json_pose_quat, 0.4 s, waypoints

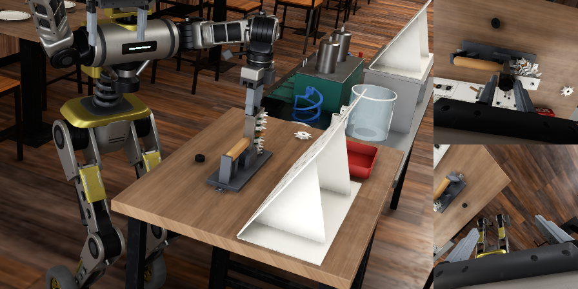R 445 -260 365, 0 0 -100, 0 -100 0, 110. L 532 99 171, 0 0 -100, -44 90 0, 33. Base. Camera 1618 -905 741, -70 58 -42, 60 80 10
{"right": {"position": [0.445, -0.260, 0.365], "rotation": [0.000, -1.000, 0.000, 0.000], "gripper": 0.110}, "left": {"position": [0.532, 0.099, 0.171], "rotation": [0.000, 0.226, -0.974, 0.001], "gripper": 0.033}, "base": [0.000, 0.000, 0.000]}

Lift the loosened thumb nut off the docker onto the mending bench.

{"left": {"position": [0.532, 0.099, 0.170], "rotation": [0.001, -0.187, -0.982, 0.001]}}
